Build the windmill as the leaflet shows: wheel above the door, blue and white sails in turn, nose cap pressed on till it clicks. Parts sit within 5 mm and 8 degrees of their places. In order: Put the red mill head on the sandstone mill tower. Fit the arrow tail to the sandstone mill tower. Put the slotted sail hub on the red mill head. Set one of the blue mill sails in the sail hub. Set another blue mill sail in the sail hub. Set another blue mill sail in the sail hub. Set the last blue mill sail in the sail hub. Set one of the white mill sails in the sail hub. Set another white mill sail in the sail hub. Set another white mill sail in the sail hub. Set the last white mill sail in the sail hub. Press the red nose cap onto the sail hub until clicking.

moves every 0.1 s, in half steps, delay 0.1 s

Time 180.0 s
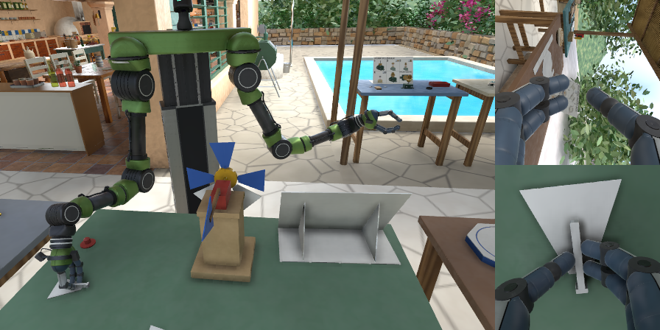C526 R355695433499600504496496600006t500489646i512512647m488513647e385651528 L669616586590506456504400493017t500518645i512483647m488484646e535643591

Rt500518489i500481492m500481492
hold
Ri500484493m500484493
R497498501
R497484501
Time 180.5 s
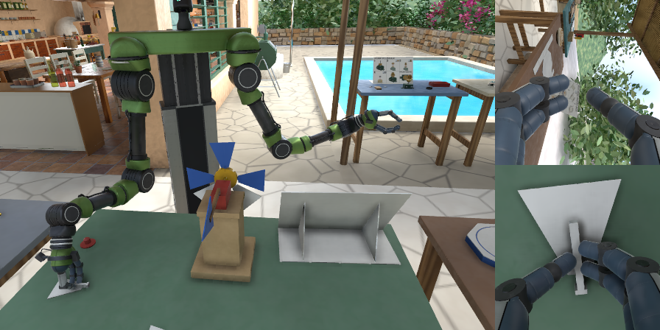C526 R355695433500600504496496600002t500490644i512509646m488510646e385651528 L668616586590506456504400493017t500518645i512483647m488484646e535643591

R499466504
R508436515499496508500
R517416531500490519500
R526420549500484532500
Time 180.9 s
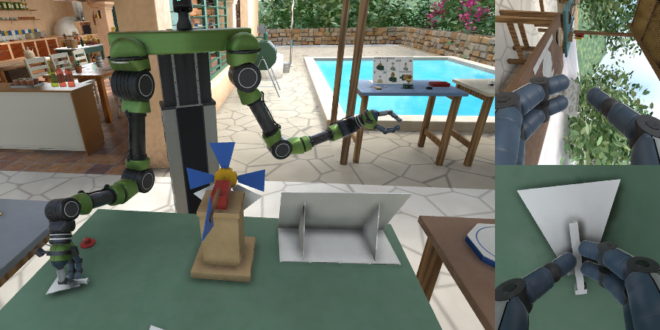C526 R355689434497600504495496600002t500490644i512509646m488510646e385651528 L668616586590506456504400493017t500518645i512483647m488484646e535643591

R530434562501482540500
R529452571500480544500
R526458574500480544500
R522460575500480546500
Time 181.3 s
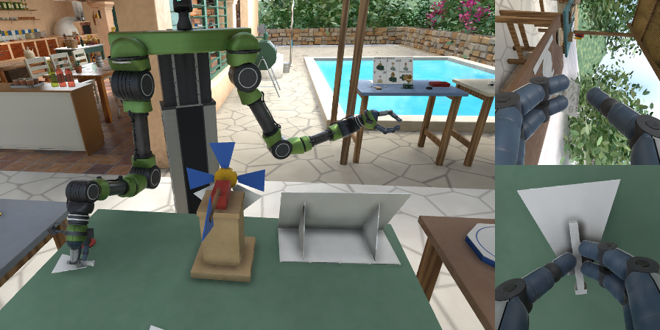C526 R360678444475597502486494599002t500490644i512509646m488510646e389652537 L668616586590506457504400493017t500518645i512483647m488484646e535643591

R518458573500478546500
R521454570500478544500
R526452568503476543500
R534450564503474543500
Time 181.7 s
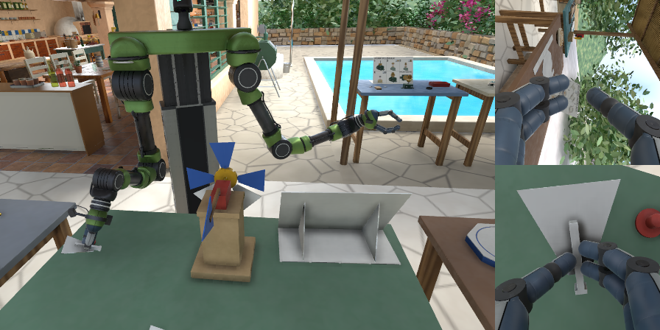C526 R363671456452587497476490596002t500490644i512509646m488510646e392652552 L669616586590506457504400493017t500518645i512483647m488484646e535643591

R541450560505472542500
R547450555505472542500
R553448551506472540500
R558448548504472539500
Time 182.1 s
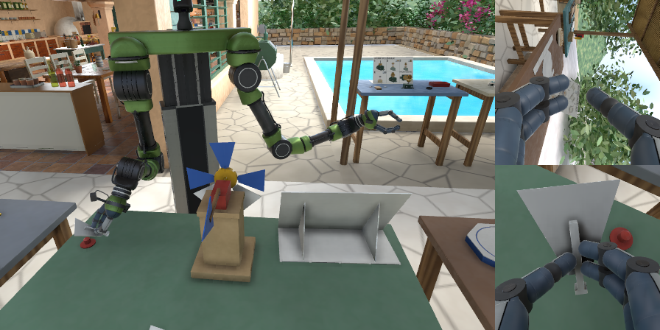C526 R369662465433574490465480591002t500490644i512509646m488510646e389650565 L669616586590506457504400493017t500518645i512483647m488484646e535643591

R563448546502470539500
R567448547500470538500
R571450546500470540500
R575450548496472537500
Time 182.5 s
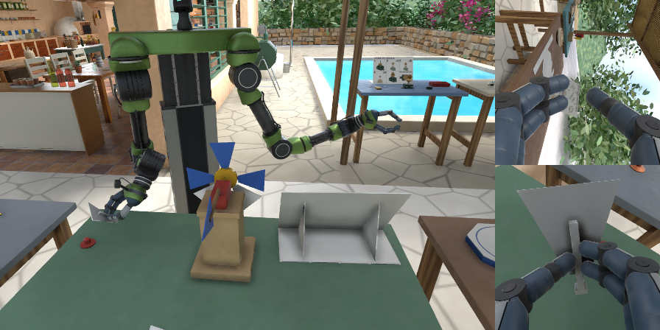C526 R380653472421557478455471584002t500490644i512509646m488510646e379648570 L668616586590506456504400493017t500518645i512483647m488484646e535643591

R577452548493472534500
R576452552490474530500
R573454553487474527500
R572456557481474525500
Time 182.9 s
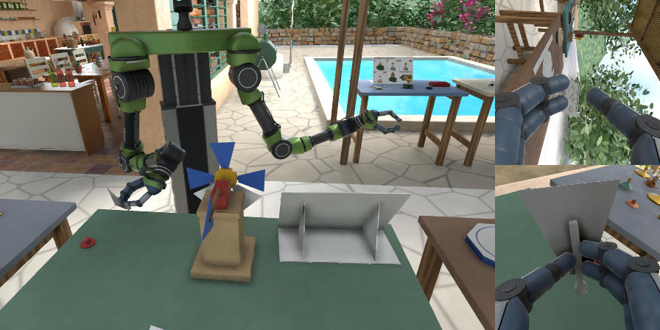C526 R392645480416540463448465578002t500490644i512509646m488510646e367647566 L668616586590506456504400493017t500518645i512483647m488484646e535643591

R571454559478474522500
R570454563477474520500
R571452565474472517500
R572452570472470516500
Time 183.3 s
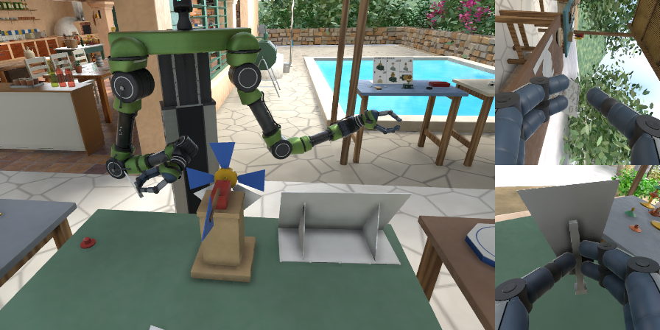C526 R404637490419524446441467574002t500490644i512509646m488510646e360646554 L668616586590506456504400493017t500518645i512483647m488484646e535643591

R575450573470468515500
R581450575472466516500
R588450573473466518500
R598452566477466524500
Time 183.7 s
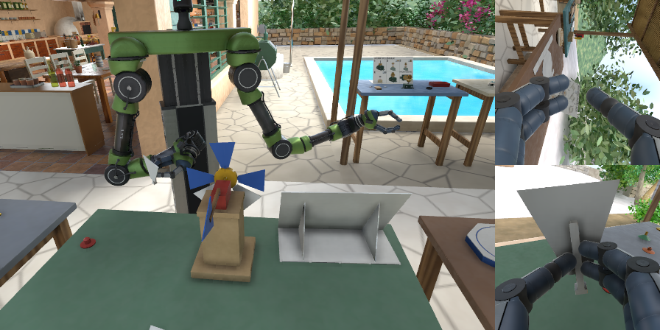C526 R417628501430507429430473566002t500490644i512509646m488510646e362648541 L668616586590506457504400493017t500518645i512483647m488484646e535643591

R608452556479468531500
R618456545484470535500
R627460535489470539500
R633466525496472539500
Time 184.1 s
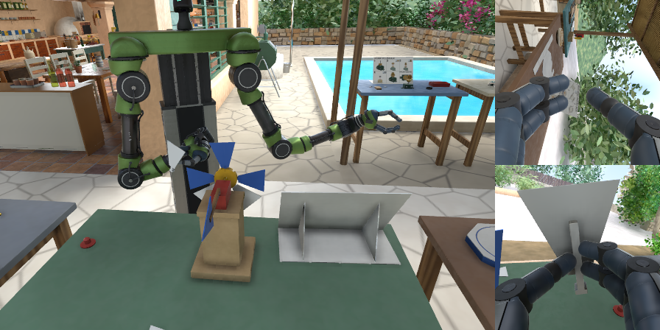C526 R435620510445489417423468556002t500490644i512509646m488510646e374651538 L668616586590506456504400493017t500518645i512483647m488484646e535643591

R636472515500470538500
R639482501507470536500
R638490490512470533500
R636498475518470529500
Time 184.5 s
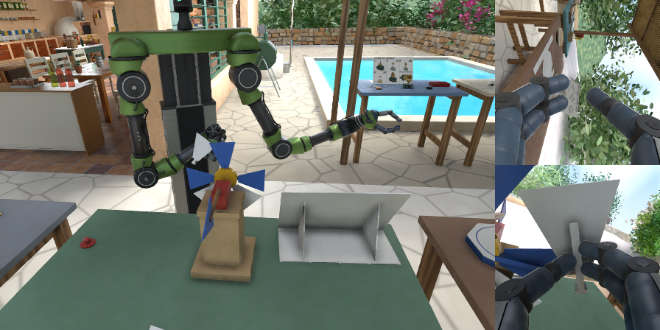C526 R457616512462479410424451543002t500490644i512509646m488510646e388652543 L669616586590506456504400493017t500518645i512483647m488484646e535643591

R634504464522468524500
R629504452523468520500
R622504441522468518500
R598502433517474514500
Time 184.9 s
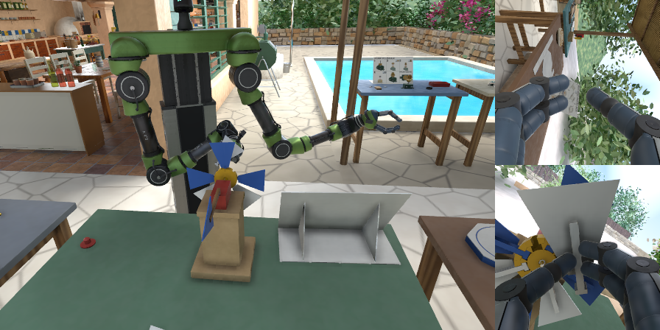C526 R480616506480485403426437525002t500490644i512509646m488510646e401652547 L669616586590506456504400493017t500518645i512483647m488484646e535643591

R567500431512480508500
R536498449
R514500471504492501500
Rt500517492
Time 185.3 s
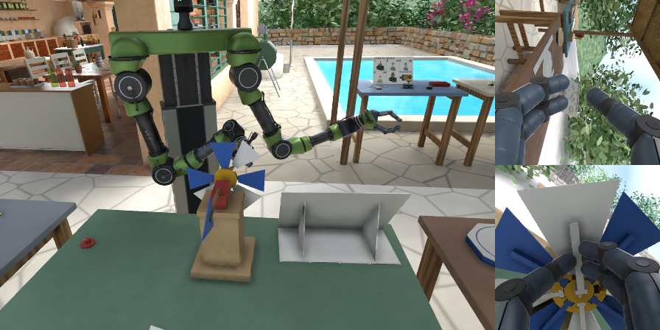C526 R491616497491490401428432514002t500490644i512509646m488510646e408651546 L669616586590506456504400493017t500518645i512483647m488484646e535643591

hold
hold
R496500492497500501500
R496502486493500502500
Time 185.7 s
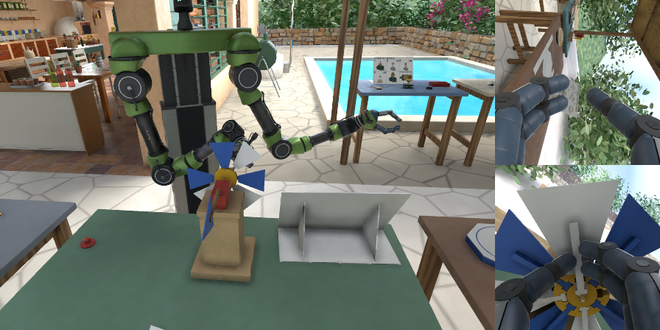C526 R492617496492491401428432512002t500490644i512509646m488510646e408651546 L668616586590506456504400493017t500518645i512483647m488484646e535643591

R495502484
R496502486
R495500490497500501500
R496500492
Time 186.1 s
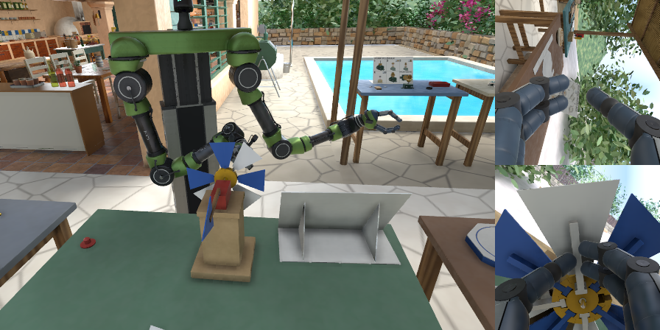C526 R492617493492488401428432514002t500490644i512509646m488510646e407651546 L668616586590506456504400493017t500518645i512483647m488484646e535643591

hold
R497500497
R496500499
R496500499503502499500
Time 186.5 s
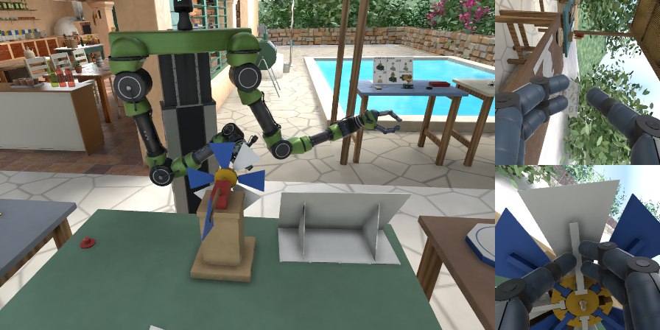C526 R491617493492487401429431515002t500490644i512509646m488510646e406651545 L668616586590506456504400493017t500518645i512483647m488484646e535643591

R497498497507506498500
R498496493511510499500
R499496491511510499500
R499496491511510499500
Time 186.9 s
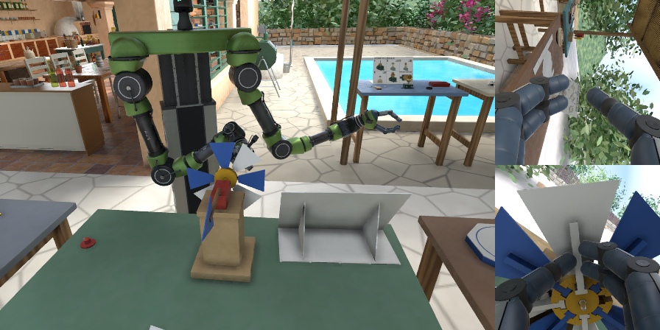C526 R491617492489491401429431514002t500490644i512509646m488510646e408651545 L668616586590506456504400493017t500518645i512483647m488484646e535643591

hold
R499498497
hold
hold
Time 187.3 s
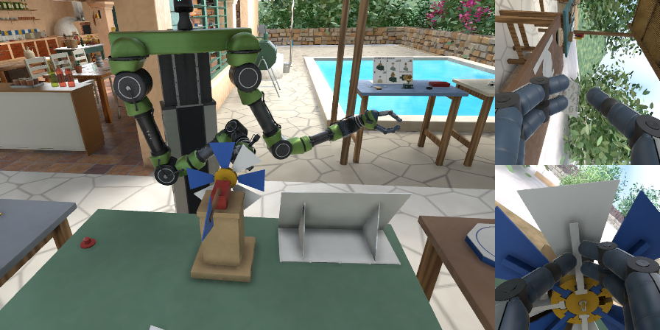C526 R491617491485495401429431514002t500490644i512509646m488510646e412650545 L669616586590506456504400493017t500518645i512483647m488484646e535643591

hold
R497498497
R496498492
R495498490
R495500490
R496500492
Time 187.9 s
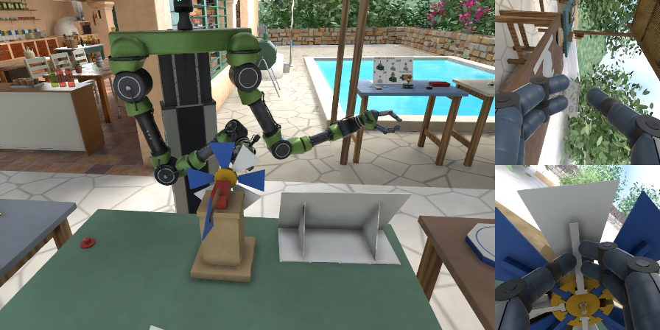C526 R491617490485495401429431514002t500490644i512509646m488510646e412650545 L669616586590506456504400493017t500518645i512483647m488484646e535643591

R497498495
R497498495
hold
hold
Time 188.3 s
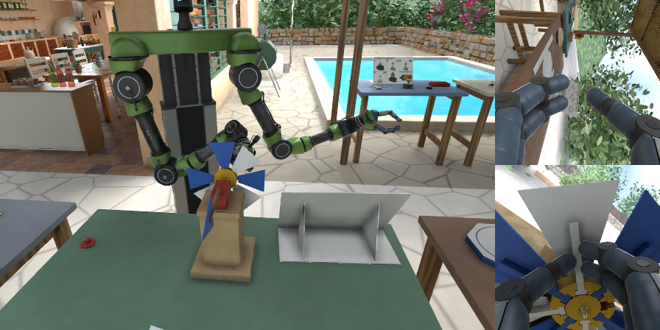C526 R491617488485495401429431514002t500490644i512510646m488510646e412650545 L668616586590506456504400493017t500518645i512483647m488484646e535643591

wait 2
Rt500516492i500483492
Rt500508497i500491497m500492497
R497500501t500501500i500500501m500499500
Rt500499500i500501500m500501500
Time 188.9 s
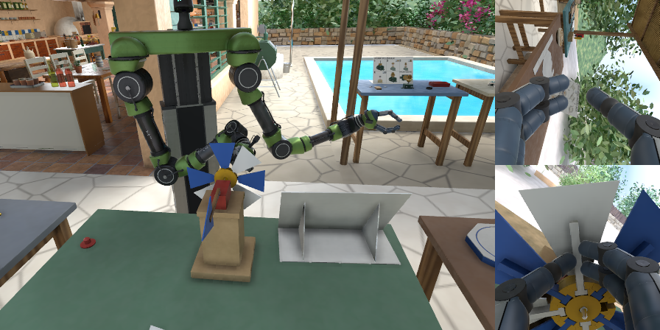C526 R491617488485495401429431514002t500490644i512510646m488510646e412650545 L668616586590506456504400493017t500518645i512483647m488484646e535643591

R497500503t500498500i500502500m500503500
Rt500497500i500503499m500504500
R498498506t500496499i500504499
R499498510m500503500
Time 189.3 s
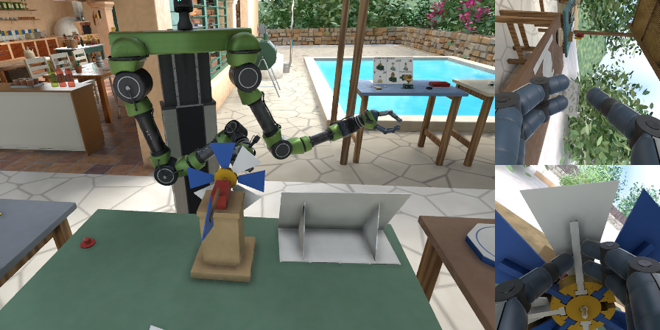C526 R491617488485495401429431514008t500487645i512512647m488513647e412650545 L669616586590506456504400493017t500518645i512483647m488484646e535643591

R501500521t500498500
R497488541495502496500
R486466561484504491500i500501500
R471440564473506485500m500501500
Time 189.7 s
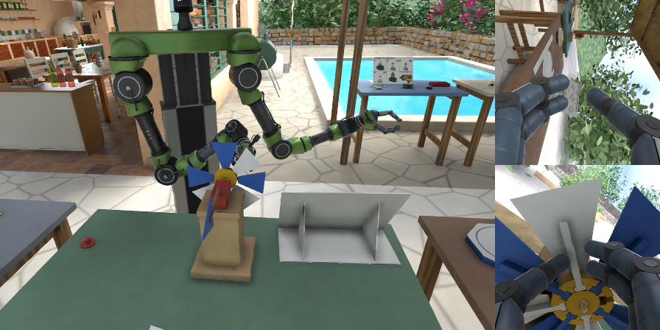C526 R491617491485494401429431515014t500484644i512515646m488515647e412650545 L668616586590506456504400493017t500518645i512483647m488484646e535643591

R450420549464508482500t500499501
R436406529458510480500t500498501i500501500m500501500
R426398514456512479500m500501500
R420396507454512479500
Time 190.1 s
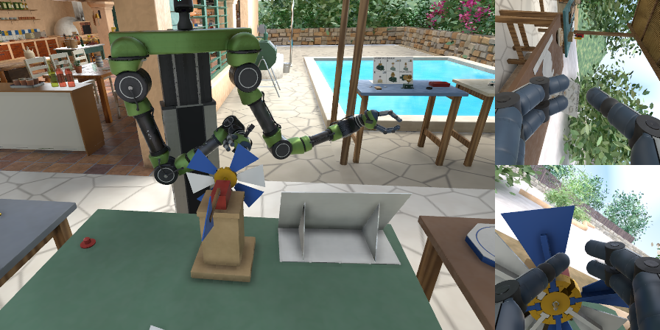C526 R485605500480479404424441528016t500483645i512516646m488516647e409651547 L669616586590506456504400493017t500518645i512483647m488484646e535643591

R415396508454512481500
R411396509453514483500
R406396511452516484500
R400396509454518487500
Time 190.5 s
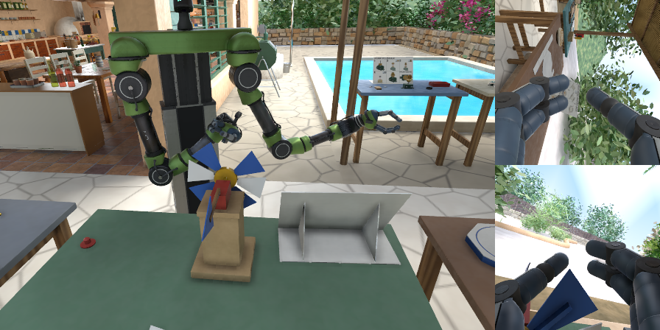C526 R472588501471460413421460545017t500482645i512517646m488517647e403652546 L668616586590506456504400493017t500518645i512483647m488484646e535643591

R397400506455520490500
R394404501456526492500
R391410492460532493500
R390418477468538496500
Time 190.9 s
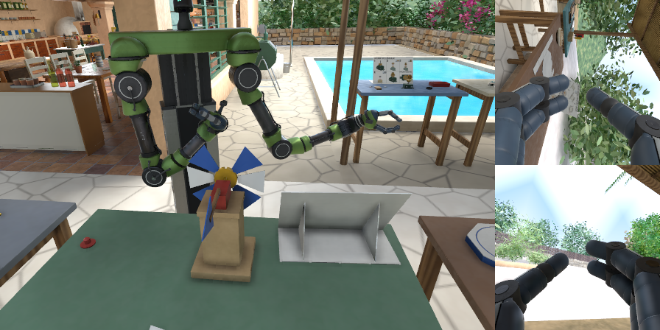C526 R456571502459443429424478561017t500482645i512517646m488517647e397652545 L668616586590506456504400493017t500518645i512483647m488484646e535643591

R388430457475542498500
R390446437486546498500
R395464417497548497500
R402478407509546499500
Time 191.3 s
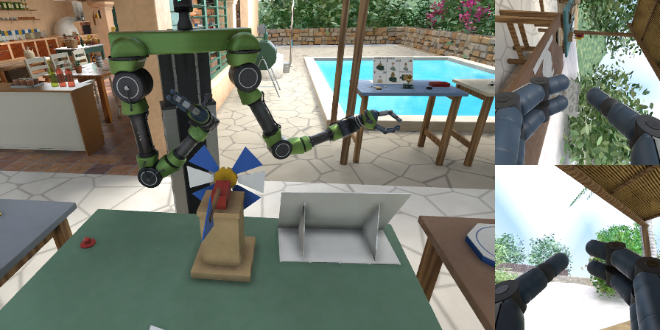C526 R438559497444434450440490579017t500482645i512517646m488517647e395652544 L668616586590506456504400493017t500518645i512483647m488484646e535643591

R412488402516544503500
R423490407522540509500
R436490418527538515500
R449488431529534520500
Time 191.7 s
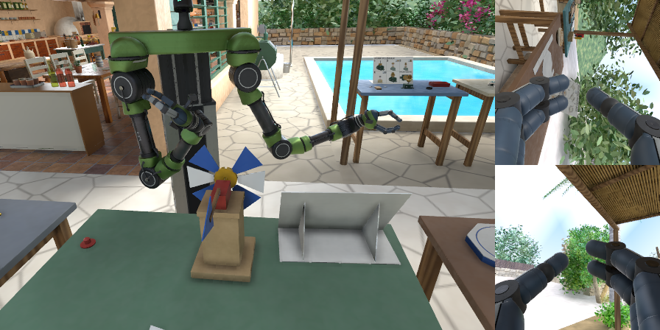C526 R424556482434435462462485591017t500482645i512517646m488517647e399652541 L669616586590506456504400493017t500518645i512483647m488484646e535643591

R462486441530530524500
R473484447531526529500
R478484451532524531500
R484486453531522533500
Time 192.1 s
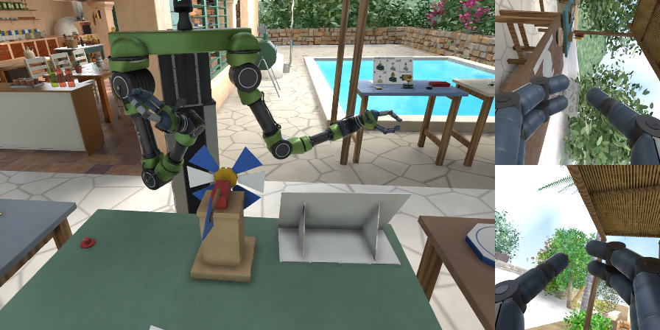C526 R417554471436432464482467593017t500482645i512517646m488517647e403652537 L669616586590506456504400493017t500518645i512483647m488484646e535643591

R488486454531520533500
R492488455533518534500
R495488456533516534500
R497490457532514536500
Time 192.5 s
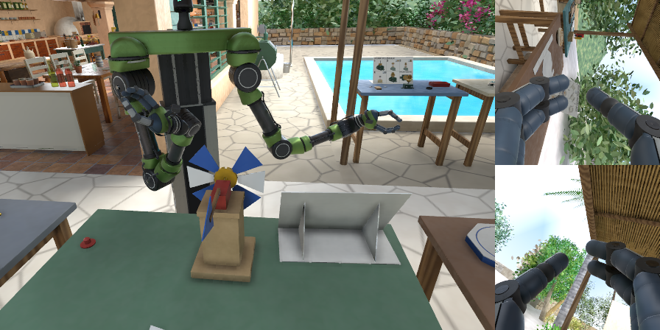C526 R416551463445427459502450587017t500482645i512517646m488517647e405651534 L668616586590506456504400493017t500518645i512483647m488484646e535643591

R501492458532512536500
R503496459532510536500
R505496459532510536500
R505498458532508536500
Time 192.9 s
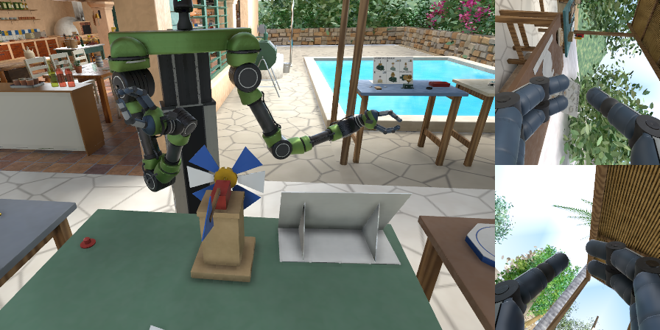C526 R416550456456426450519437576017t500482645i512517646m488517647e406650531 L669616586590506456504400493017t500518645i512483647m488484646e535643591

R507502458532508538500
R509504459532506538500
R511506461532506538500
R512508462532504538500
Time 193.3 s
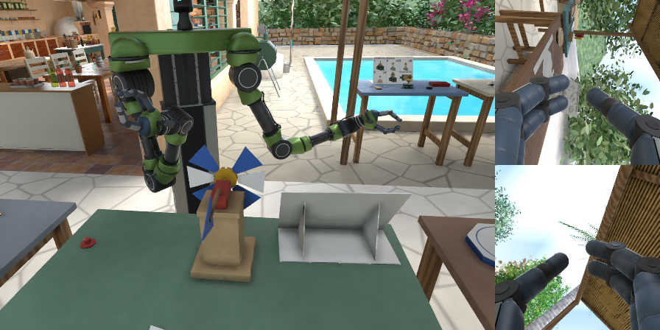C526 R418550448469428438537431562017t500482645i512517646m488517647e408650528 L669616586590506456504400493017t500518645i512483647m488484646e535643591

R512510462532504538500
R514512465532502538500
R514514465532502538500
R515518467531500540500
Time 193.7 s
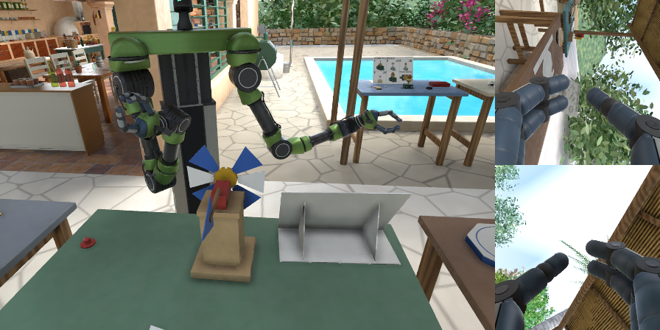C526 R421552442483434427553431549017t500482645i512517646m488517647e409649525 L669616586590506456504400493017t500518645i512483647m488484646e535643591

R514520469531500540500
R511518474527498534500
hold
hold
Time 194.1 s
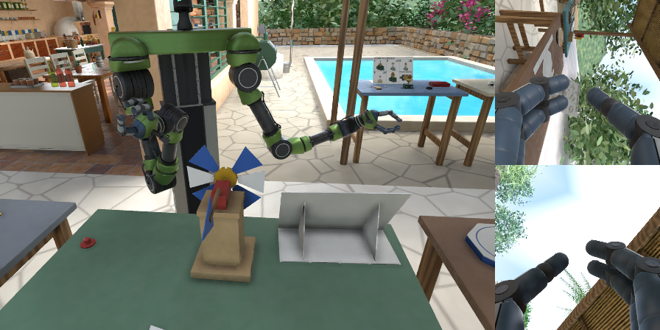C526 R424555436496446416568437538017t500482645i512517646m488517647e410648523 L669616586590506456504400493017t500518645i512483647m488484646e535643591

hold
hold
hold
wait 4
R502506494511500512500
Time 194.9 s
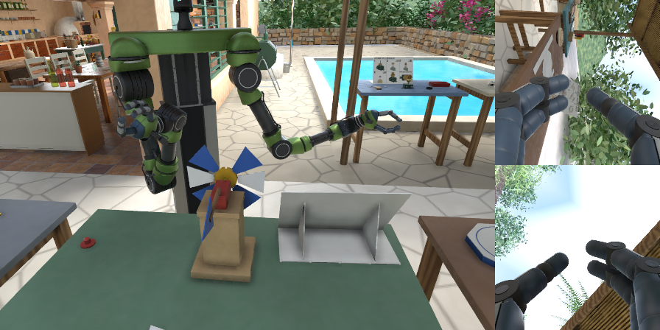C526 R425556435499448414570439536017t500482645i512517646m488517647e410648523 L669616586590506456504400493017t500518645i512483647m488484646e535643591

R509516486519500525500
R513522479526498536500
R514528477529496539500
R513530479529494539500
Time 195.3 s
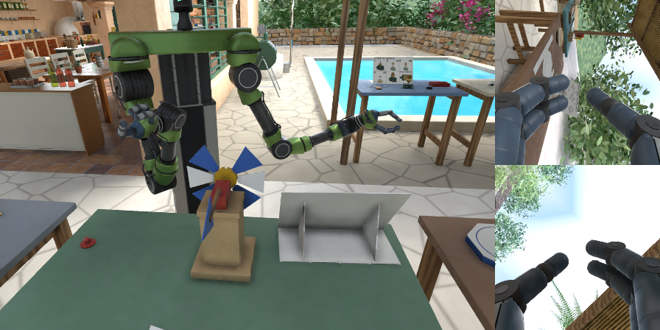C526 R427559432506457410578445531017t500482645i512517646m488517647e410648521 L669616586590506456504400493017t500518645i512483647m488484646e535643591

R513532481529494541500
R514532483529494541500
R511532485529494541500
R511534485529492541500
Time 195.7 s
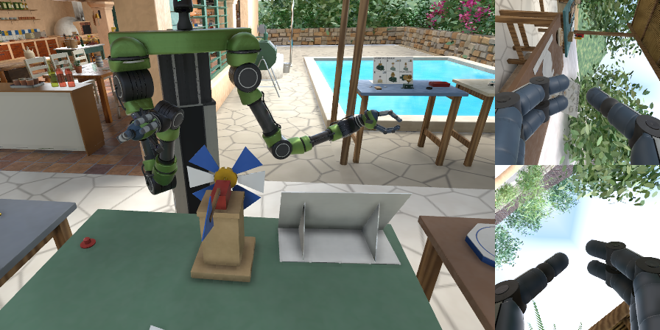C526 R430564429516475405588460526017t500482645i512517646m488517647e411647519 L668616586590506456504400493017t500518645i512483647m488484646e535643591

R511536487529492541500
R510536489527490540500
R508536490527490540500
R508538490527490540500
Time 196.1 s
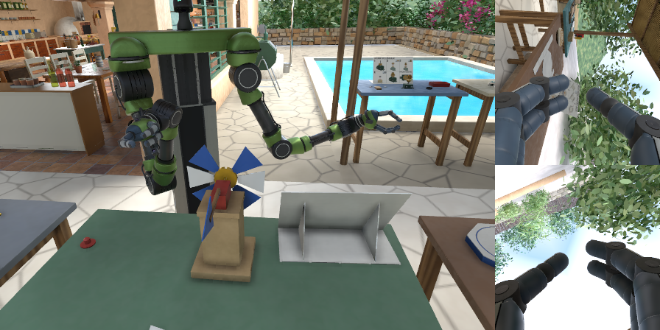C526 R432571427524495403594477525017t500482645i512517646m488517647e412646517 L669616586590506456504400493017t500518645i512483647m488484646e535643591

R505538491527490540500
R505538491527488540500
R504538493526488542500
R504538493526486542500
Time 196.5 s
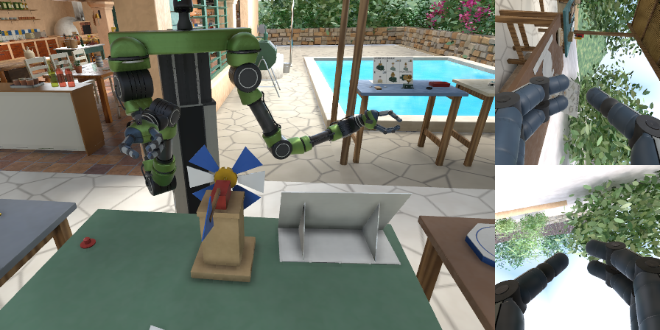C526 R434577425529515406596495529017t500482645i512517646m488517647e412645515 L669616586590506456504400493017t500518645i512483647m488484646e535643591

R502538494524486542500
R500536494525486540500
R497536495524486542500
R497536495524486542500
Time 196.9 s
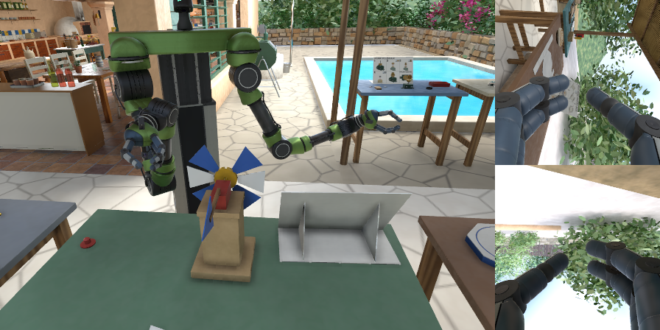C526 R435584424530535412592513537017t500482645i512517646m488517647e413644512 L669616586590506456504400493017t500518645i512483647m488484646e535643591

R496536494522484541500
R496536492522484541500
R494536492522484541500
R493534489522482541500
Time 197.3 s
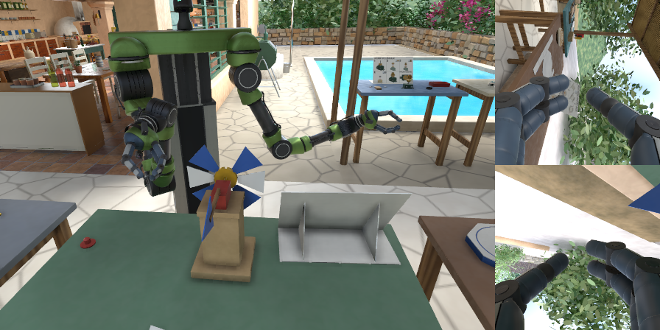C526 R435591423527553420583529547017t500482645i512517646m488517647e413643509 L669616586590506456504400493017t500518645i512483647m488484646e535643591

R493532489522482541500
R492532487522480541500
R492532487522482541500
R490532484523480539500
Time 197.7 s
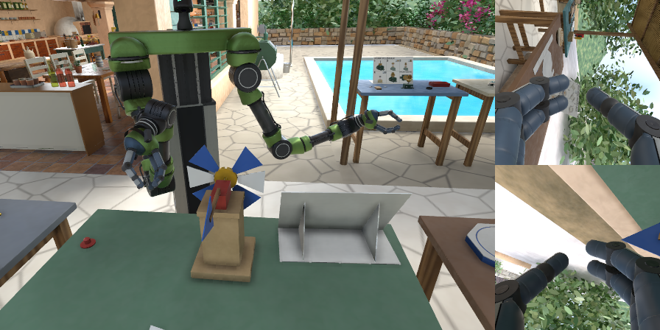C526 R434597421520568430570540560017t500482645i512517646m488517647e414641506 L669616586590506456504400493017t500518645i512483647m488484646e535643591

R492532480521480538500
R491534476521478538500
R492536472521478538500
R492536468521478538500
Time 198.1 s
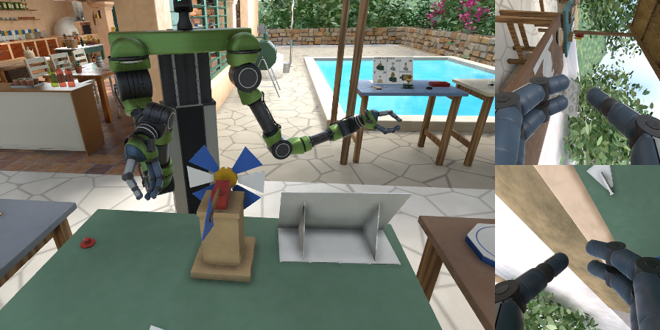C526 R433603418511580441552546572017t500482645i512517646m488517647e414640503 L669616586590506456504400493017t500518645i512483647m488484646e535643591

R493540462522476537500
R498546455524476537500
R502552448524474535500
R506566437525474531500
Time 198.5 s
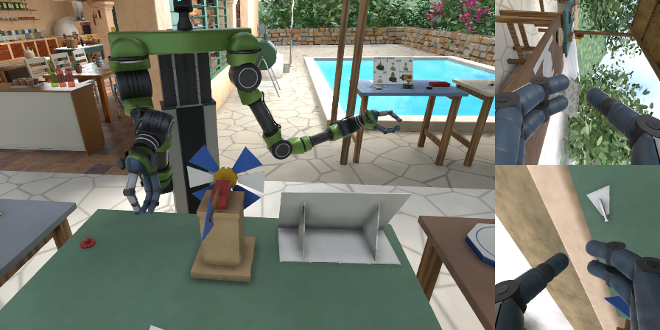C526 R432610411500588453532545583017t500482645i512517646m488517647e414638499 L668616586590506456504400493017t500518645i512483647m488484646e535643591

R513580428527474528500
R519594422527476519500
R525606422528480511500
R528616427526484504500
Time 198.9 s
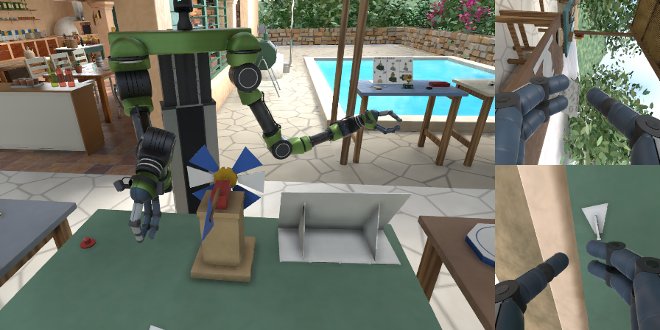C526 R435623400492594466513535593017t500482645i512517646m488517647e415635494 L669616586590506456504400493017t500518645i512483647m488484646e535643591

R529624436525486500500
R528628446527488496500
R524632453527490494500
R520636464526494492500
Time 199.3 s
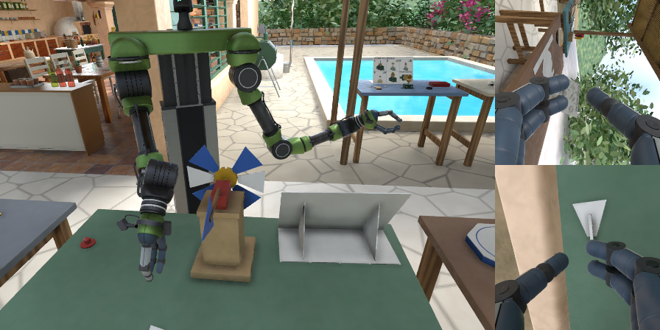C526 R440643390492598481505520598017t500482645i512517646m488517647e415631489 L669616586590506456504400493017t500518645i512483647m488484646e535643591

R517640474526496492500
R513640485524496491500
R511640493524498491500
R506624502520500490500
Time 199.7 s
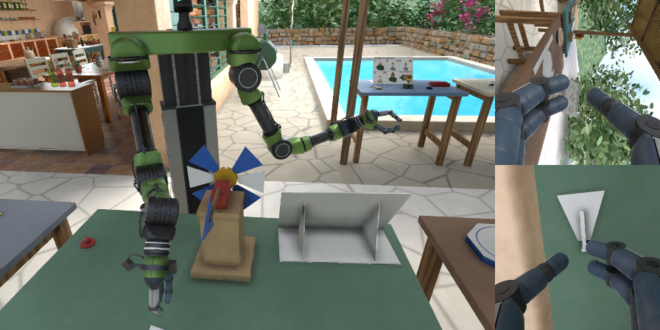C526 R443666385496600496503504600017t500482645i512517646m488517647e415628485 L669616586590506456504400493017t500518645i512483647m488484646e535643591

R503604505515500492500
R500566506508500494500
hold
R499510504
